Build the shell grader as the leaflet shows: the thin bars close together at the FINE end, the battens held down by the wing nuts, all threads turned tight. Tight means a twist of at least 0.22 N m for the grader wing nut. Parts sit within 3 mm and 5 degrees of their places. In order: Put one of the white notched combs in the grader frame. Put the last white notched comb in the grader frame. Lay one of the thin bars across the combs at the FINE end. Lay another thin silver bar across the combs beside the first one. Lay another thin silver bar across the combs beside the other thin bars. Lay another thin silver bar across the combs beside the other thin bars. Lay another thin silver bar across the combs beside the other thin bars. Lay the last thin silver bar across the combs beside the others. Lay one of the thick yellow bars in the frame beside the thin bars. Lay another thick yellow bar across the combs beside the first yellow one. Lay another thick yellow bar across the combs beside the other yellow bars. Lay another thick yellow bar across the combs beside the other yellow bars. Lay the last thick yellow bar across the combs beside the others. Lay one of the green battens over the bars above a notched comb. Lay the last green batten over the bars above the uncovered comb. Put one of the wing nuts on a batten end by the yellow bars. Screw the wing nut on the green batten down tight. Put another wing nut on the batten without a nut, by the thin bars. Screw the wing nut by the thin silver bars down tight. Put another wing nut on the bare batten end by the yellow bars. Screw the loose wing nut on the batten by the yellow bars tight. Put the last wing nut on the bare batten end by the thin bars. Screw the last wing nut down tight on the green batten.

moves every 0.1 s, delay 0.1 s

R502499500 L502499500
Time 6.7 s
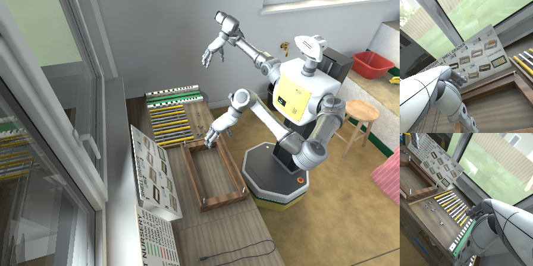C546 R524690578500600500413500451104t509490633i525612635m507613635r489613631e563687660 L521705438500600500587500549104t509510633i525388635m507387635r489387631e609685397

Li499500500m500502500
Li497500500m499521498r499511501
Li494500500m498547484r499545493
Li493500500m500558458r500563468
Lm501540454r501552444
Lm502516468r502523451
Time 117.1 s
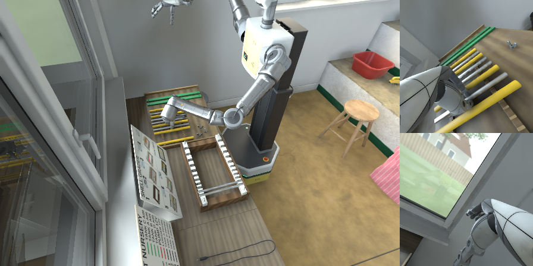C546 R443650642458590488410457490104t509490633i525612635m507613635r489613631e542604717 L455766517500600499526499403000t517461634i518438635m507453575r489456566e544712478

L501498500t501489497m500500497r500499497
L501493500
L502486499t501488496m500500497r500499497
L504477496
L506469492t501489496m500500497r500499498
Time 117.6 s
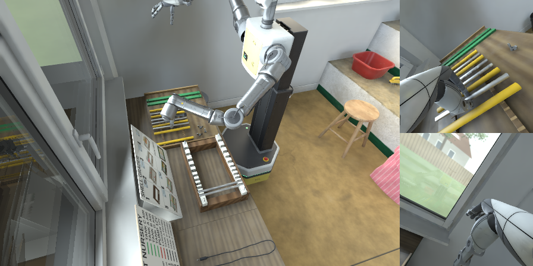C546 R443650642458590488410457490104t509490633i525612635m507613635r489613631e542604717 L456760517500600499526499403000t517461634i518438635m507452570r489455562e545711476

L511462484
L516460477498500499500t501489496m500499498r500498499
L523469467495500498500
L528481460492500497500
L531491456490500496500
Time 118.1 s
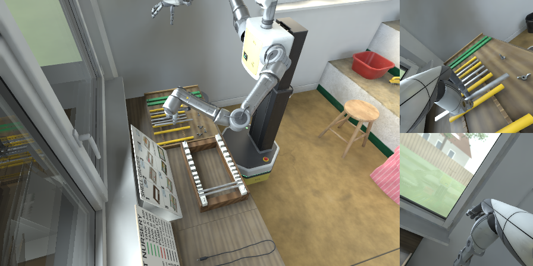C546 R443650642458590488410457490104t509490633i525612635m507613635r489613631e542604717 L465744503501600492526492404000t517461634i518438635m507451568r489453560e552703464

L531495454489500496500
L531496454489500496500
L531495455489499496500
L532496454489499496500
L532496454489500496500
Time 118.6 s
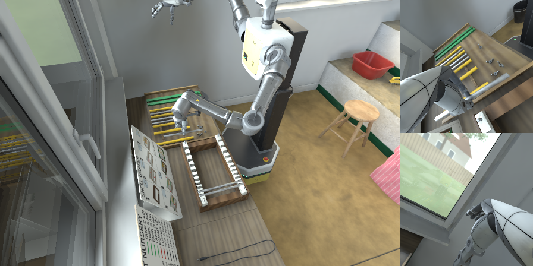C546 R443650641458590488410457490104t509490633i525612635m507613635r489613631e542604717 L480742477507596473526472408000t517461634i518438635m507451568r489453560e565696453

L531496455489500496500
L531496455489500496500
L531496455489499496500
L532496456489499496500
L531496456489500496500
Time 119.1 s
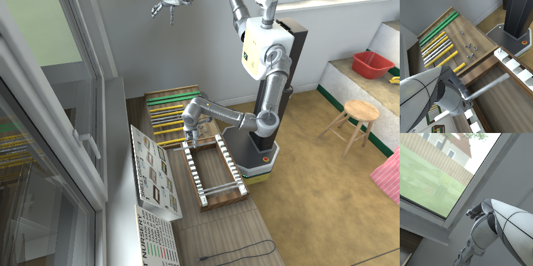C546 R443650641458590488410457490104t509490633i525612635m507613635r489613631e542604717 L496740452513588454524453415000t517461634i518438635m507451568r489453560e579688445

L531496455489500496500
L531496455489499496500
L531496456489499496500
L531496456489500496500
L530497457489500497500
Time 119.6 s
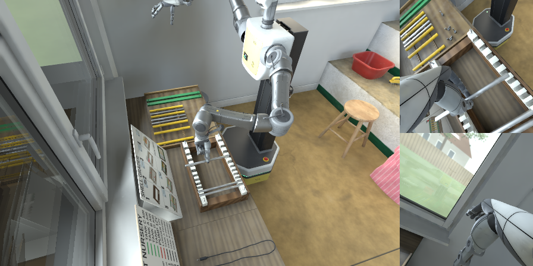C546 R443650641458590488410457490104t509490633i525612635m507613635r489613631e542604717 L512738426518576438521435427000t517461634i518438635m507451568r489453560e591681440

L528501460490500497500
L524507466492500497500
L517516476494500498500
L511522486
L506521494498500500500
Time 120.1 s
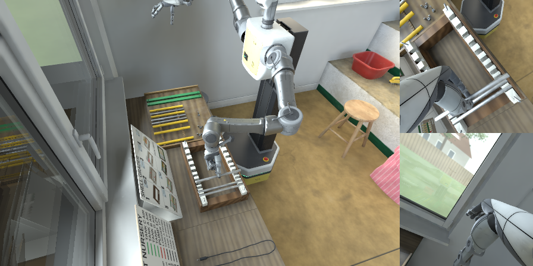C546 R443650641458590488410457490104t509490633i525612635m507613635r489613631e542604717 L522744409521568429519426435000t517461634i518438635m507451568r489453560e598680439

L504516497
L502509500
hold
hold
hold
hold
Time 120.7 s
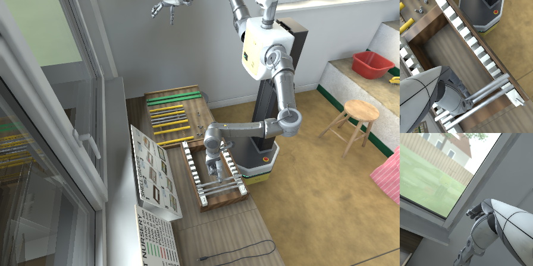C546 R443650641458590488410457490104t509490633i525612635m507613635r489613631e542604717 L523748408521567429519426436000t517461634i518438635m507451568r489453560e598682440

hold
L500498502
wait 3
L501500501500499501500
L501502501500498501500
L501504501500498500500
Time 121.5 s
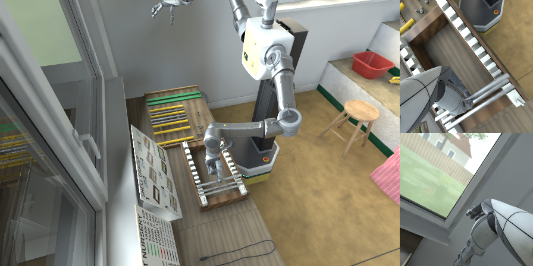C546 R443650641458590488410457490104t509490633i525612635m507613635r489613631e542604717 L523749408521567429520426436000t517461634i518438635m507451568r489453560e598682440

L501505501
L501505501
L501505501
L500503500
L499502500t503489497i501511496
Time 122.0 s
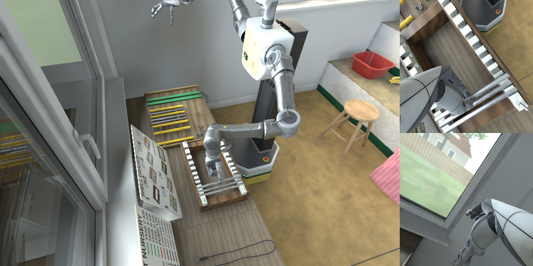C546 R443650641458590488410457490104t509490633i525612635m507613635r489613631e542604717 L523752408522567429521426436000t517461634i518438635m507451568r489453560e597684440

L500502501499500502500
L501503502499500504500
hold
hold
L501499501
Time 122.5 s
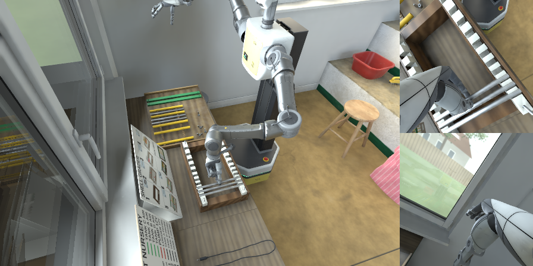C546 R443650641458590488410457490104t509490633i525612635m507613635r489613631e542604717 L522753408520567429523426437000t517461634i517438635m507451568r489453560e599684440

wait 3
Lt502495498i501506498
Lt500501500i500501500
Li500499500
hold
Lt500501500i500499500
Li500499500
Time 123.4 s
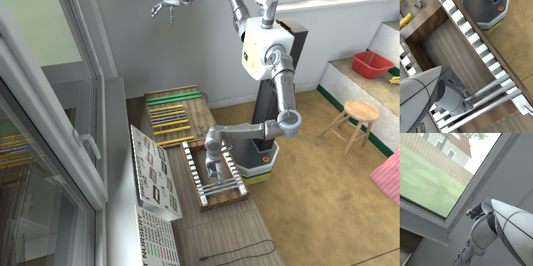C546 R443650641458590488410457490104t509490633i525612635m507613635r489613631e542604717 L522753409520567429523426437003t516463634i517436636m507451568r489453560e599684440

Lt500502500i500498500
hold
Lt500502500m500500502r500502504
Lm500500505r500501505
L500497503i499499500m500501505r500501506
L499492507m500501508r500501506
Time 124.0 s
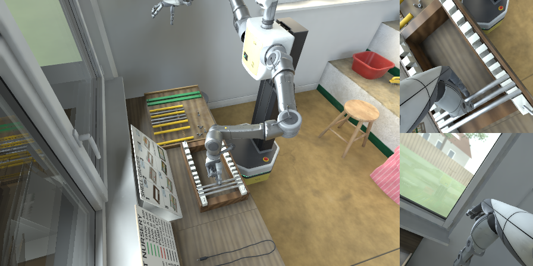C546 R443650641458590488410457490104t509490633i525612635m507613635r489613631e542604717 L522753409520567429523426437006t516465634i517434636m507452570r489455564e599684440

L498483509
L498472509i500501500m500500505r500502504
L495466513r500501502
L490466520500500500500m499500502
L483474530
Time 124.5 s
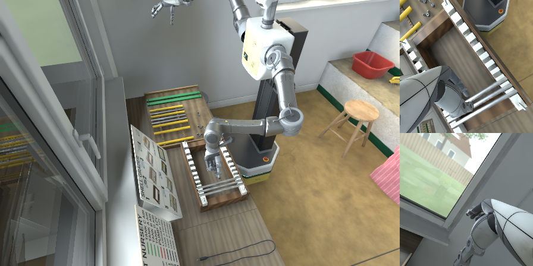C546 R443650641458590488410457490104t509490633i525612635m507613635r489613631e542604717 L520741414520567428523426437006t516465634i517434636m507453579r489457571e598679439

L475487540
L471497547
L470500549
L470500549
L471500550
